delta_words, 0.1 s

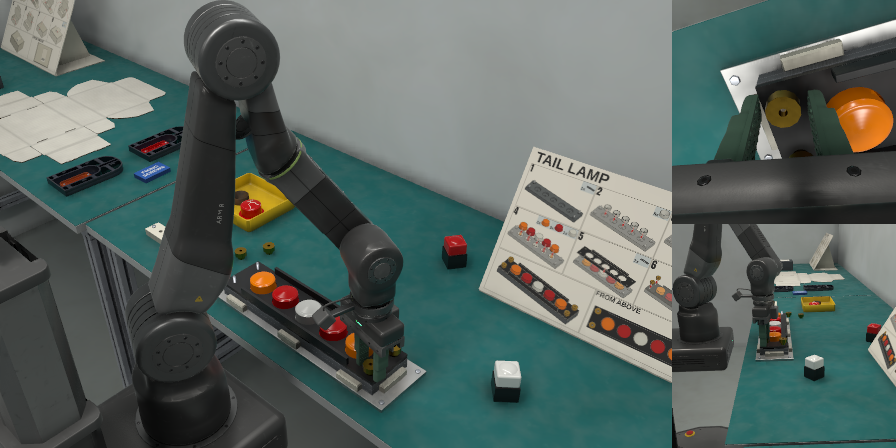R 40 848 845, 0 100 0, -57 0 82, 36. Base. Camera 902, -1 55 83, 100 2 0

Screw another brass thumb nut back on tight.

R right 1 up 3 tipaway 0 B500500500
